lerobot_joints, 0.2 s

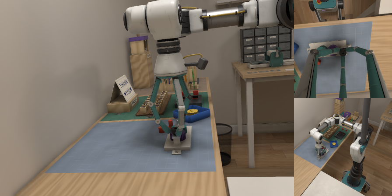R joints 97 6 -88 92 -91 91 -150, 440 152 56, 1 2 -100, 56 83 2, 25, tips 0 -19 199, 17 9 200, -16 9 199. Torso joints 248. Camera 339 811 311, 24 -94 -23, -97 -22 -12
{"j1.pos": 97.5, "j2.pos": 5.7, "j3.pos": -87.8, "j4.pos": 92.4, "j5.pos": -90.8, "j6.pos": 91.3, "j7.pos": -149.7, "grip.pos": 15, "thumb_x.pos": 0.0, "thumb_y.pos": -19.3, "thumb_z.pos": 199.1, "index_x.pos": 16.6, "index_y.pos": 9.3, "index_z.pos": 199.5, "middle_x.pos": -16.4, "middle_y.pos": 9.5, "middle_z.pos": 199.3, "t1.pos": 248.3}

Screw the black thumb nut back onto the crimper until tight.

{"j1.pos": 97.3, "j2.pos": 5.8, "j3.pos": -87.8, "j4.pos": 92.3, "j5.pos": -90.7, "j6.pos": 91.1, "j7.pos": -161.8, "grip.pos": 11, "thumb_x.pos": 0.0, "thumb_y.pos": -15.3, "thumb_z.pos": 199.1, "index_x.pos": 12.6, "index_y.pos": 7.3, "index_z.pos": 199.5, "middle_x.pos": -12.4, "middle_y.pos": 7.5, "middle_z.pos": 199.3, "t1.pos": 248.3}
